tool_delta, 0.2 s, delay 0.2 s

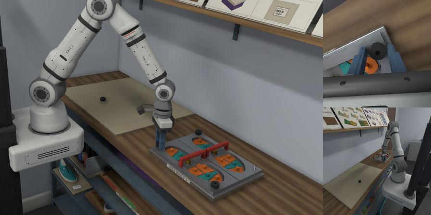R 55 710 1244, 0 100 0, -29 0 96, 37. Base. Camera 763, 4 41 91, 100 -9 0

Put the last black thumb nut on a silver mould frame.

R502506472500500495500 B500500500
